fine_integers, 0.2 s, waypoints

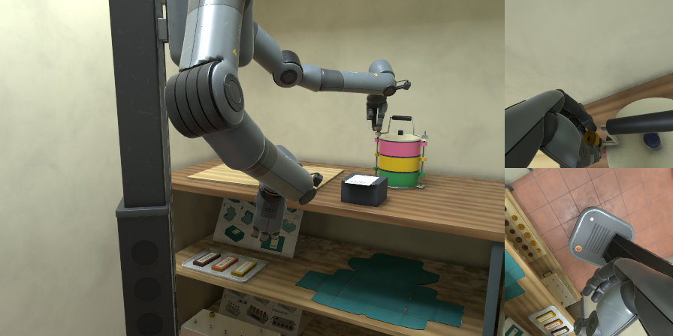R 190 -6 887, 14 92 -36, -29 -31 -91, 35, tips 17 21 124, 26 72 125, 6 73 124, -15 73 121. L 680 484 1048, 0 0 -100, -27 -96 0, 17, tips 16 -28 123, 25 -63 124, 6 -60 125, -14 -43 57. Base. Camera -8 -1023 1244, 14 97 -21, 99 -15 -1
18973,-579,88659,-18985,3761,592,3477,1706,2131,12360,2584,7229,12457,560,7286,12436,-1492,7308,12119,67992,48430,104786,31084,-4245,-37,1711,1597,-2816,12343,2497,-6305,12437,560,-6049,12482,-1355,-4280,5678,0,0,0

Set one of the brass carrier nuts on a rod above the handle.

18983,-597,88654,-18982,3762,595,3463,1710,2099,12364,2576,7249,12460,560,7295,12434,-1527,7296,12122,68004,48428,104513,31077,-4250,-44,243,1797,-3916,12043,2499,-5646,12199,560,-5348,12082,-1346,-4289,5680,-5,3,0
